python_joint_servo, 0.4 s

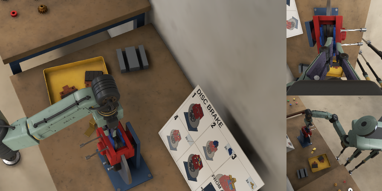R joints 59 113 -69 74 108 -115 83, 729 -169 337, -1 -1 -100, -87 -50 1, 5. Torso joints 589. Base. Camera 857 -844 1722, -2 51 -86, 100 6 2
arm.servo_j([1.032, 1.978, -1.210, 1.288, 1.891, -2.014, 1.449])
arm.gripper.move(0.005)
torso.move(0.589)
base.move(0.000, 0.000, 0.000)

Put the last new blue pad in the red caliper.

arm.servo_j([1.067, 1.931, -1.223, 1.368, 1.879, -1.960, 1.474])
arm.gripper.move(0.000)
torso.move(0.588)
